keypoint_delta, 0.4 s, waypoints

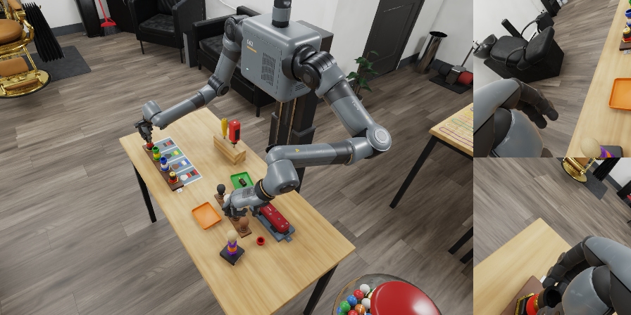R -442 979 1156, 7 99 -10, -67 12 73, 23, tips 16 27 123, 25 65 124, 6 67 124, -13 42 57. L 31 777 558, 0 100 0, 100 0 -9, 58, tips 17 -10 124, 27 -84 125, 6 -85 125, -13 -40 66. Base. Camera 1064, 1 69 72, 100 -1 0

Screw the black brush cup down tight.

R512502504443502502511499494t507545476i498477491m500474487r500500500 L499500500505500500496500501t500500500i500500500m500499500r500500499 B500500500
